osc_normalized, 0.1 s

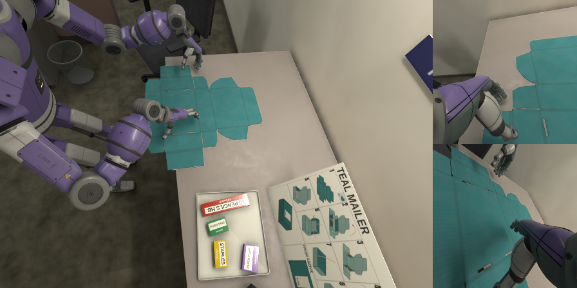R 468 -105 32, 12 -24 -96, 79 61 -5, 96, tips 15 -36 106, 21 130 107, 4 130 108, -13 131 104. L 550 210 55, -26 -39 -88, -84 -36 40, 68, tips 15 -5 125, 21 -88 126, 4 -88 125, -12 -89 122. Base. Camera 480 -537 810, 15 40 -91, 98 -16 9

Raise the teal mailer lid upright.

[-0.012, 0.112, -0.010, -0.004, -0.037, 0.100, -1.00, 0.000, 0.000, 0.000, 0.000, 0.000, 0.000, 0.000, 0.000, 0.000, 0.000, 0.000, 0.000, 0.028, -0.002, 0.009, -0.077, 0.025, 0.083, -0.41, 0.000, 0.000, 0.000, 0.000, 0.000, 0.000, 0.000, 0.000, 0.000, 0.000, 0.000, 0.000, 0.000, 0.000, 0.000]
